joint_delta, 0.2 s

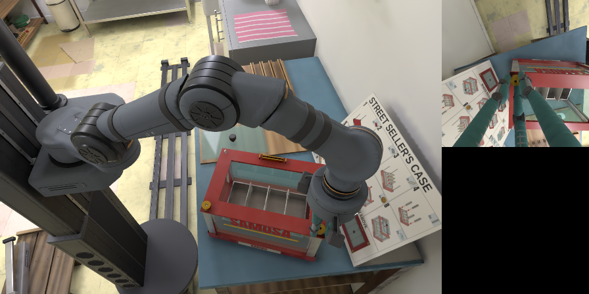R joints 33 -14 54 68 -19 68 -153, 633 -242 207, 0 1 -100, -91 -42 0, 22. Torso joints 879. Base. Camera 441 -501 875, -3 63 -77, 99 -8 -10

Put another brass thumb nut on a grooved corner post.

R500501501509504488524478 B500500500
